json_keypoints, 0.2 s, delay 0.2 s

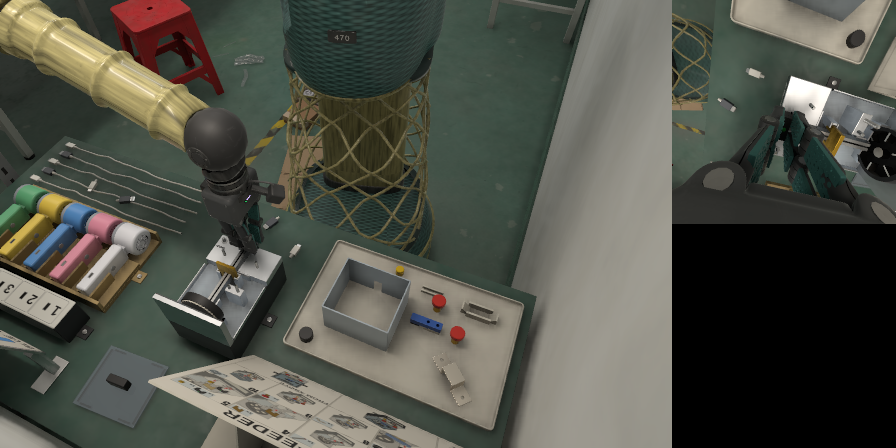R 672 -103 120, 0 -1 -100, 97 -26 0, 11. Base. Camera 1140 167 815, -59 -13 -79, -17 98 -4
{"arm": {"points": [672.0, -102.1, 240.3, 656.5, -98.9, 120.3, 686.8, -107.0, 120.2]}, "base": [0.0, 0.0, 0.000]}

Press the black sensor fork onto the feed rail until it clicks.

{"arm": {"points": [672.3, -102.6, 229.8, 662.3, -100.7, 109.8, 681.7, -105.8, 109.8]}, "base": [0.1, 0.0, 0.000]}
